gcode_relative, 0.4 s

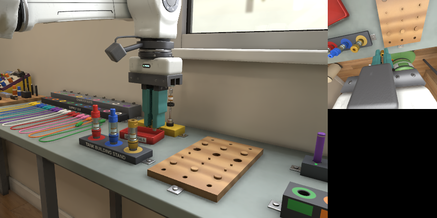R 640 252 108, 0 0 -100, 7 -100 0, 11. Base. Camera 277 -80 246, 74 63 -23, 65 -76 2

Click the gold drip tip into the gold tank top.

G91 G1 X12.5 Y64.4 Z10.1 A0.0 B0.0 C0.0 S6.9
